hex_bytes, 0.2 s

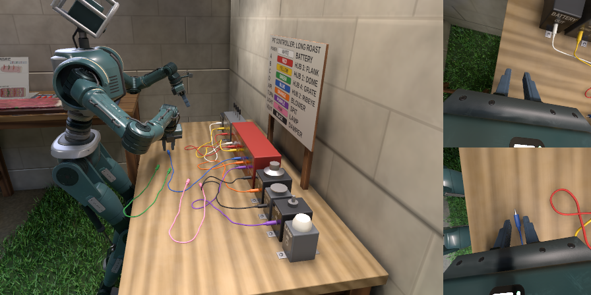R -235 546 1252, -13 91 39, 95 0 30, 26. L -185 448 1639, 41 91 6, 17 -1 -99, 26. Base. Camera 579, 0 40 92, 100 -1 0

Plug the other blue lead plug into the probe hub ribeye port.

7CD7FD87A800800800C44800800800800800800C44800800800
